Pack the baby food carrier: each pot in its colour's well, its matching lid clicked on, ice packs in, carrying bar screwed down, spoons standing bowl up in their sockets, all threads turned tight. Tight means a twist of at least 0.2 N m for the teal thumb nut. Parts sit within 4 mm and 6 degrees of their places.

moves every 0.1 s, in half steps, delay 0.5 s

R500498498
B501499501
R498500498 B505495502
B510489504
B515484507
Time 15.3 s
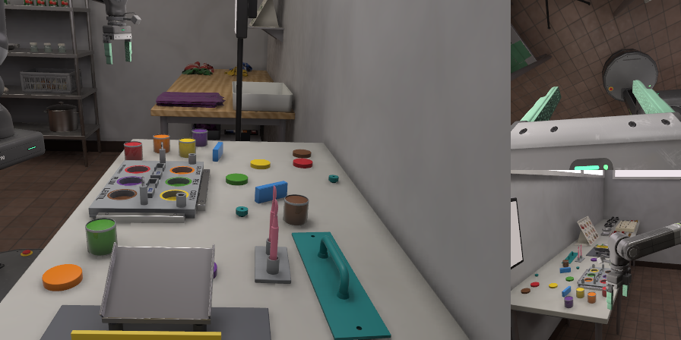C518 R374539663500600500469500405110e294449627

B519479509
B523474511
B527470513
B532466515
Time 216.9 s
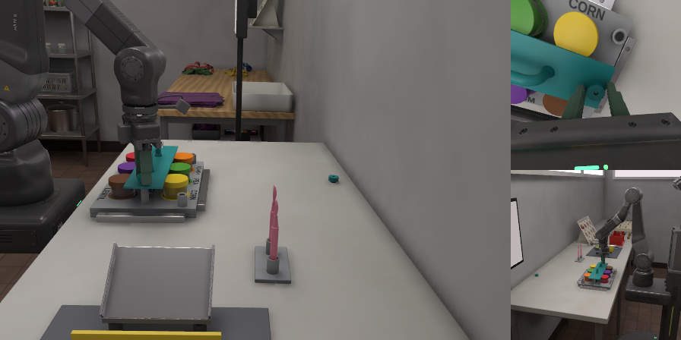C518 R442578463500600500562500422033e387449485

R498498500500406498500
R500500500500442498500
R500500500500480500500
hold
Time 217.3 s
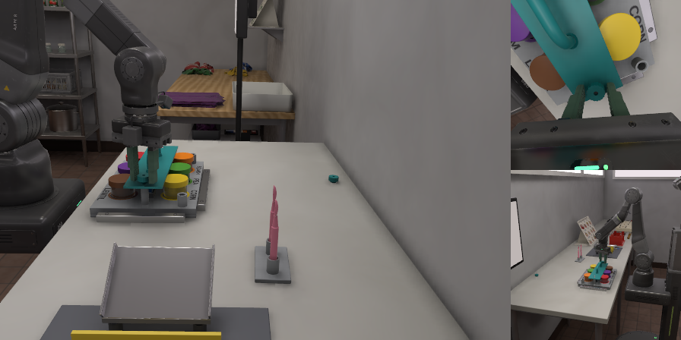C518 R442579463500600500599500488033e387449485

R498500500500500500490
hold
hold
hold
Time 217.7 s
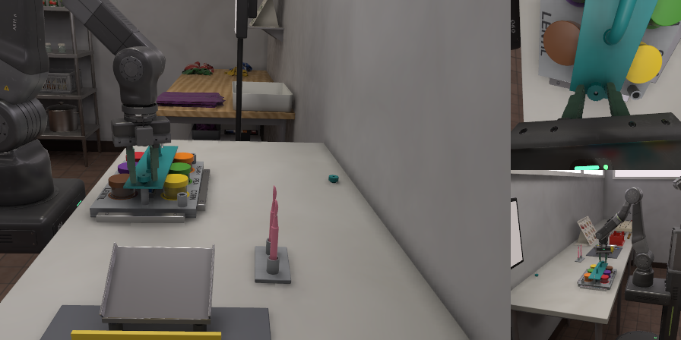C518 R442579463500600500591500542033e387449485

R498498500500508500500
R498498500500544500500
R498498500500582500500
R498498500500598500500
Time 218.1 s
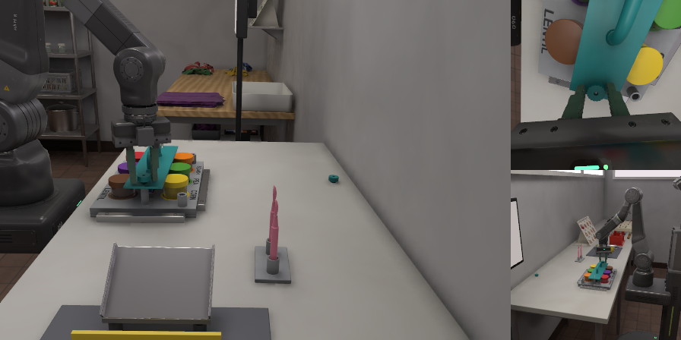C518 R442579463500600500591500542026e387449485

R498498500500600500500
R498498500500600500500
R498498502500602500500
R498498502500602500500
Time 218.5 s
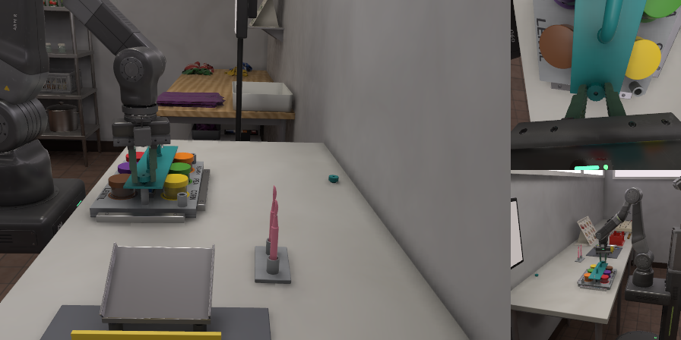C518 R442579463500600500599500511026e387449485

R498498500500602500500
R498498500500600500500
R498498500500600500500
R498498500500602500500
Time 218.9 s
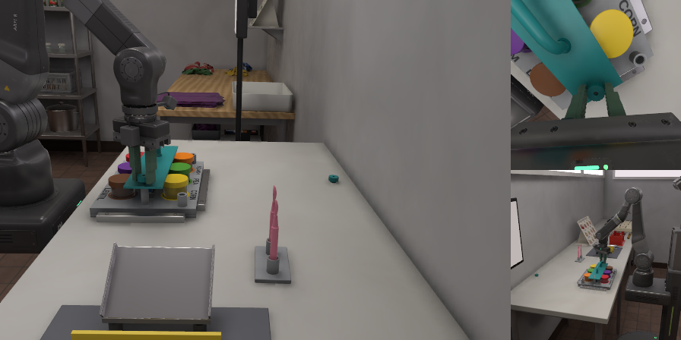C518 R442579463500600500579500439026e387449485

R498498502500602500500
R498498502500602500500
R498498502500602500500
R498498502500602500500
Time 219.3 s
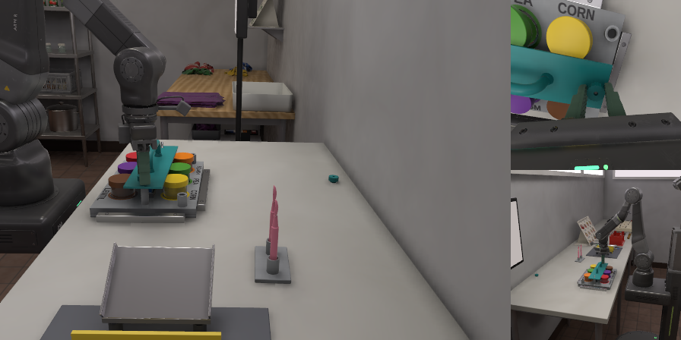C518 R442579463500600500515500401026e387449485

R498498502500600500500
R498498502500600500500
R498498502500602500500
R498498502500602500500
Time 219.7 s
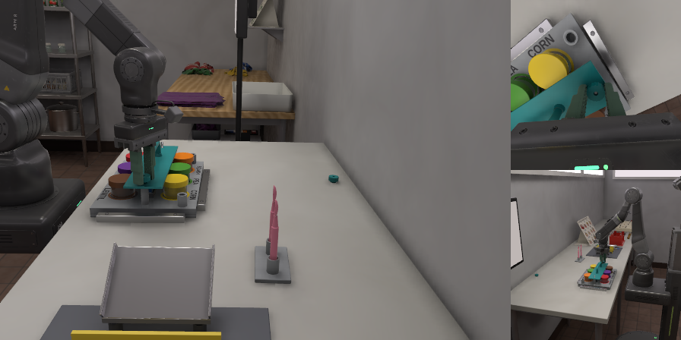C518 R442579463500600500441500419026e387449485

R498498502500602500500
R498498502500602500500
R498498502500600500500
R498498502500600500500
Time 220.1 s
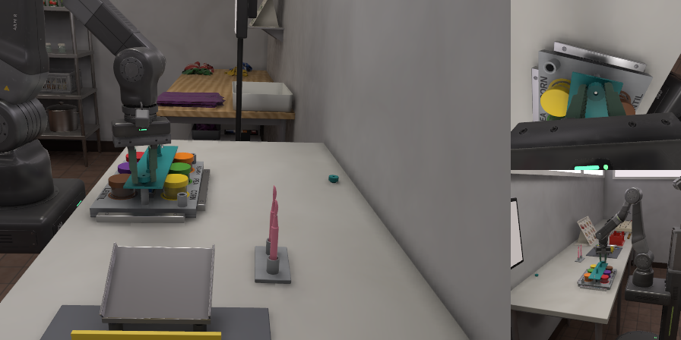C518 R442579463500600500402500483026e387449485

R498498502500602500500
R498498502500602500500
R500498502502594500500
R500498502500558500500
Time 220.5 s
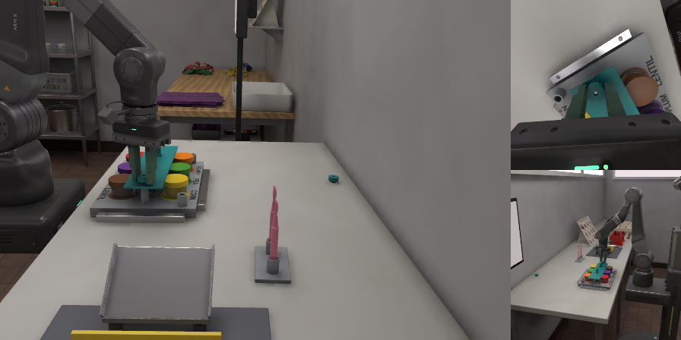C518 R442579463500600500417500556026e387449485

R500498502500520500500
hold
hold
R498498502500500500510
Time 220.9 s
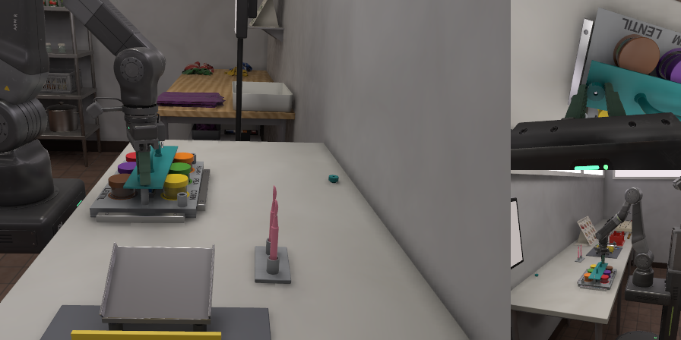C518 R442579463500600500478500597026e387449485

R498498502500500500507
hold
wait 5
R500500500500476500500
R500500500500436500500
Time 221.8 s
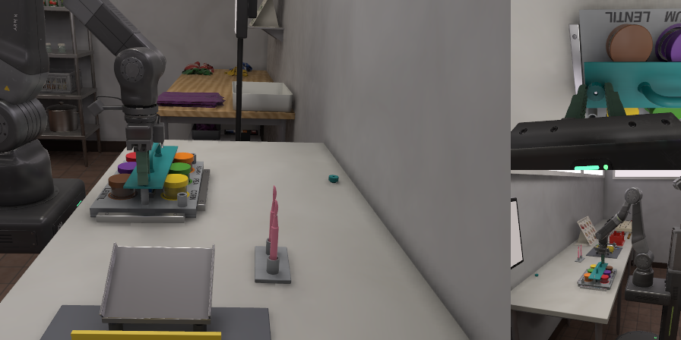C518 R442579463500600500487500599026e387449485

R500500500500408500500
R500500500500400500500
R498500500500400500500
R498498500502398500500
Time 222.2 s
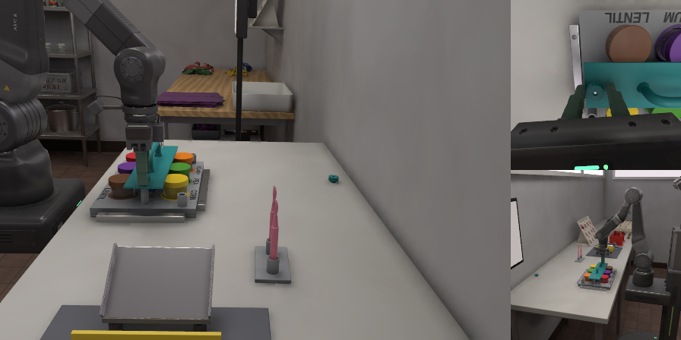C518 R442579463500600500480500598033e387449485

R500498500502398500500
R500500500500400500500
R498500500500400500500
R498500502500398500500
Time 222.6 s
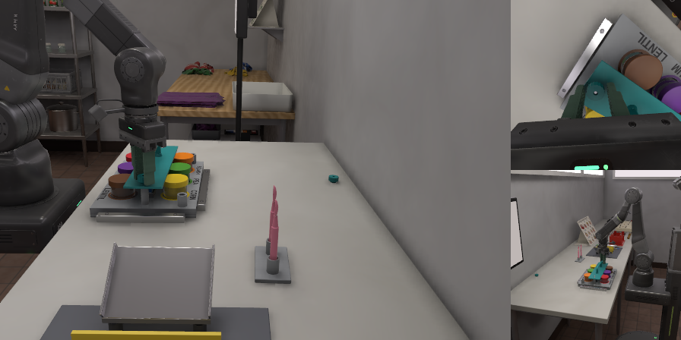C518 R442579463500600500420500560033e387449485

R500498500500398500500
R500498500500398500500
R500500500500400500500
R498500502500400500500
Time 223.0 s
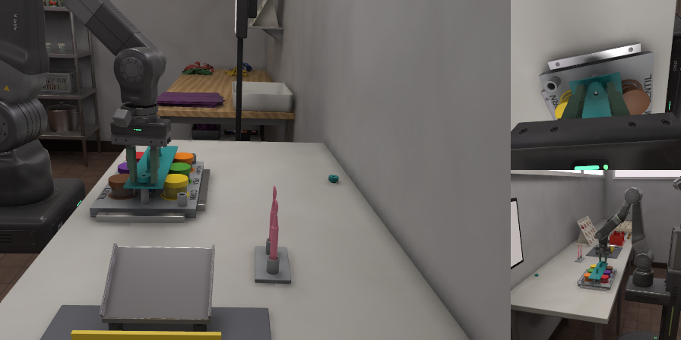C518 R442579463500600500401500487033e387449485

R498500502500398500500
R498498500500398500500
R500500500500400500500
R500500500500400500500
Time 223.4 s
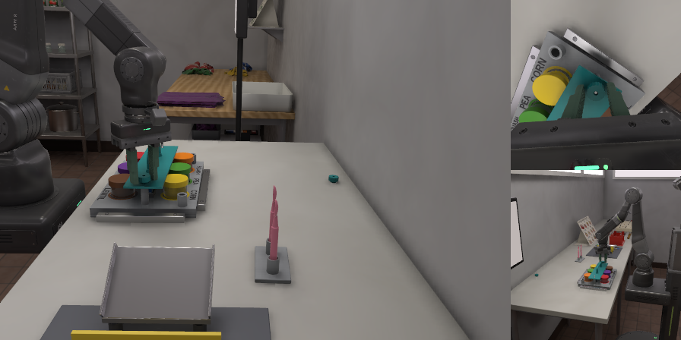C518 R442579463500600500438500421033e387449485

R500500500500398500500
R498498500500398500500
R498498500500400500500
R500500500500400500500
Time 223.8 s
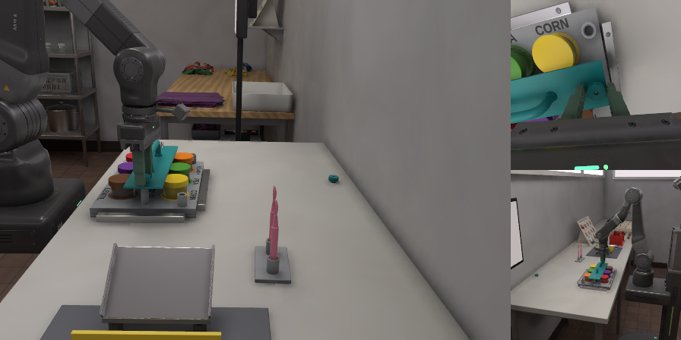C518 R442579463500600500510500401033e387449485

R500500500500398500500
R500500502500398500500
R498498502500400500500
R498498500500400500500
